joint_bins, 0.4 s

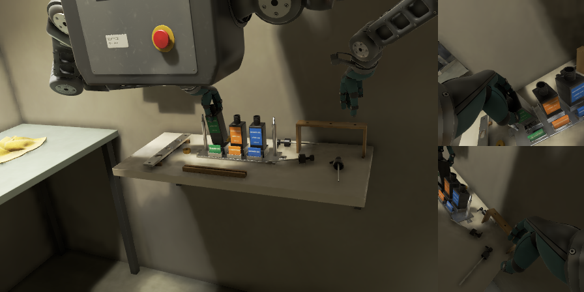R joints 23 101 -55 136 46 -29 43, 376 -341 203, -1 -1 -100, 94 34 -1, 52, tips 15 13 124, 24 80 125, 7 80 126, -10 40 66. L joints 33 49 -71 128 6 -74 80, 431 110 147, 11 -10 -99, -99 -1 -11, 40, tips 15 -19 124, 24 -74 125, 6 -74 125, -10 -43 56. Torso joints 622. Base. Camera -694 -448 545, 83 41 -38, 40 -91 -10

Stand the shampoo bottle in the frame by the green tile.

128 128 128 128 128 128 128 136 128 128 128 128 128 128 128 128 128 128 128 128 127 128 128 127 128 130 127 68 128 128 128 128 128 128 128 128 128 128 128 128 128 128 128 128
